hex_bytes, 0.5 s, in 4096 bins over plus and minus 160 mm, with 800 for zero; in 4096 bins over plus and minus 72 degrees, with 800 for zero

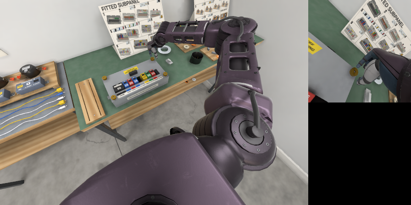R -15 430 561, -1 100 0, -51 -1 86, 17, tips -5 14 103, 13 50 106, 5 37 63, -8 34 55, -18 33 50. Base. Camera 1378, 0 88 47, 100 0 0

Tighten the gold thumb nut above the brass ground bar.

80C8077DE80380078EEA28518047FF7F48497FF800800800800800800800800800803802802
